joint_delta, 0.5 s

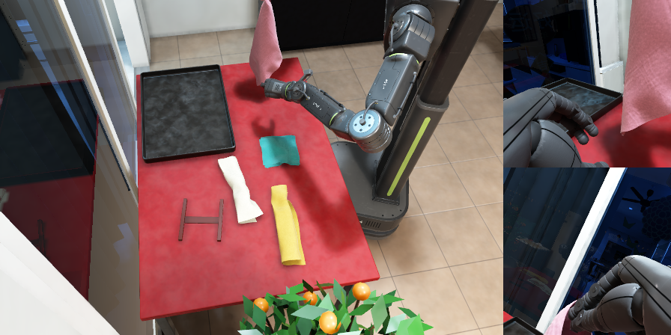R joints 67 37 -59 119 43 -46 55, 524 33 406, 27 59 -76, 71 41 58, 0, tips 13 33 106, 20 38 104, 6 43 107, -9 36 47, -18 35 43. L joints 25 69 -58 121 18 -21 87, 457 170 142, 14 -60 -78, -98 4 -20, 26, tips 13 -20 104, 20 -59 105, 5 -59 105, -9 -34 56, -18 -33 50. Torso joints 759. Base. Camera 293 1263 1161, 13 -58 -81, -97 -23 1

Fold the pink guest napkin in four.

Rt501518494i498496498m499492496r500500500l500500500 L308332695404350583622502t500501500i500499500m500499500l499500500 B500500500
